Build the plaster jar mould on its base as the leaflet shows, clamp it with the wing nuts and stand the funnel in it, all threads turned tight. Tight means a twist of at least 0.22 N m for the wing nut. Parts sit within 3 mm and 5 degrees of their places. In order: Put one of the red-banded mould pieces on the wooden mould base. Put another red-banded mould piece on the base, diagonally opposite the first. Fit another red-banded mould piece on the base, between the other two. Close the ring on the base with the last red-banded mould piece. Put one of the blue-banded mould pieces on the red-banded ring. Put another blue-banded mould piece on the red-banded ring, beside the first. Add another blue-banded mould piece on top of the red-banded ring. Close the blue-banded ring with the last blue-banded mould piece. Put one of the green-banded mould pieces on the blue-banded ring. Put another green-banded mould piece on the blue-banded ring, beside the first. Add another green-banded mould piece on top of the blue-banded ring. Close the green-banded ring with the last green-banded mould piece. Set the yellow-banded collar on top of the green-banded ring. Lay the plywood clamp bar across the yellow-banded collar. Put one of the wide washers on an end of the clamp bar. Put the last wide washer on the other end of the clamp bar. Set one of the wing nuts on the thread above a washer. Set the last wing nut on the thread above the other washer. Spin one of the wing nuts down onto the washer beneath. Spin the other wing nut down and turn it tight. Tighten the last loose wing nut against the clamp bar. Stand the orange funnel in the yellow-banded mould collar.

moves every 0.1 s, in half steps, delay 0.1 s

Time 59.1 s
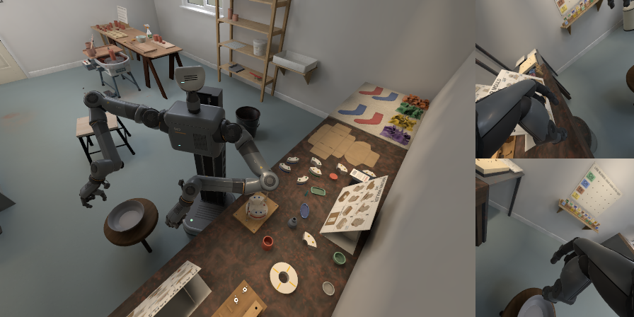C546 R321728387500600500414500449031t517514623i526578625m506543575r487540567e320638479 L429728359500600500569500573031t517486623i526421625m506456575r487460566e536684387

B560497452
B554497455
B547498463
B539499471
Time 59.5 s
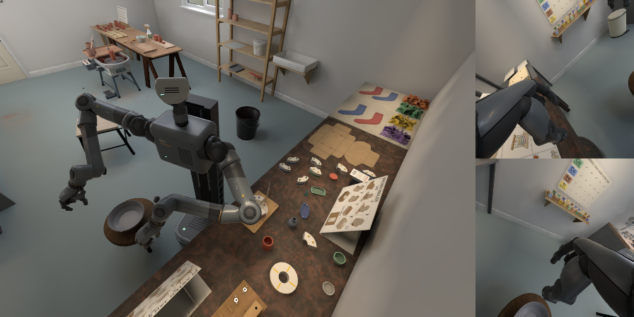C546 R300728382500600500407500463031t517514623i526578625m506543575r487540567e314638473 L403728338500600500579500561031t517486623i526421625m506456575r487460566e513684349

B530499477
B520499483
R504496502 L506496502 B509499492
hold
